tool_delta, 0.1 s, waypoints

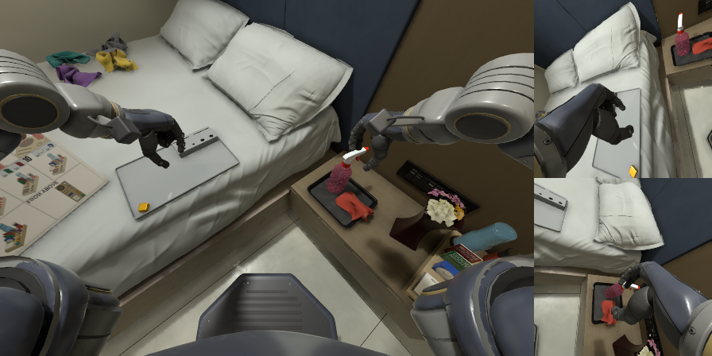R 215 328 297, 0 100 0, -14 0 99, 46, tips 15 16 124, 23 77 126, 6 77 126, -10 40 66, -21 39 60. L -214 328 297, 0 100 0, -43 0 -91, 20, tips 15 -22 124, 15 -72 126, 6 -43 74, -10 -40 66, -22 -39 60. Base. Head 0 54. Camera 757, 0 81 58, 100 0 0

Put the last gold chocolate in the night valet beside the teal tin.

R500500500500500500501t500500501m500501499r500500500l500500500 L501500500500499500501t500500500i500500500m500500500r500500501l500500500 B486517595 E497500
